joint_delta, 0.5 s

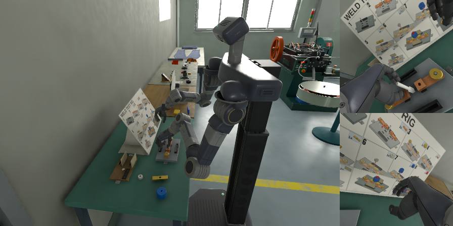R joints 76 39 -98 121 7 -93 63, 420 -256 113, 0 0 -100, 87 -50 0, 31, tips 15 24 124, 23 70 126, 6 70 126, -10 40 66, -21 39 59. L joints 17 26 -85 104 -7 -90 66, 379 -39 56, 0 0 -100, -100 9 0, 24, tips 15 -27 125, 23 -66 125, 7 -67 125, -10 -40 66, -21 -39 59. Torso joints 622. Base. Camera 279 915 805, 6 -88 -47, -100 -6 -2

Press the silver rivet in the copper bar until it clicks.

R497500503497501501499500t500501500i500500500m500500500r500500500l500500500 L518495478481495527509501t500501500i500500500m500500500r500499499l501500500 B500500500
